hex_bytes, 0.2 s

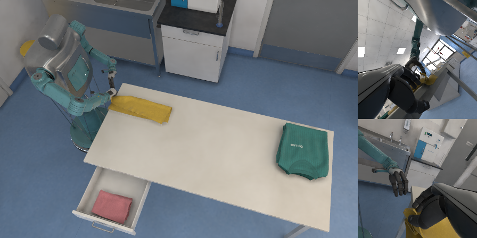R -563 1816 1321, -20 93 31, 69 -8 72, 18, tips 15 29 124, 21 62 126, 4 62 126. L -576 1864 1435, 15 61 -77, -12 79 60, 44, tips 15 -17 125, 21 -77 126, 4 -77 125. Base. Camera 2678, -3 85 52, 100 3 0

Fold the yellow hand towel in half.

7F27DD8168A77FC800E6A80481B8008007D68018007D680280080080080080080088E800800800800800800800800800800800800
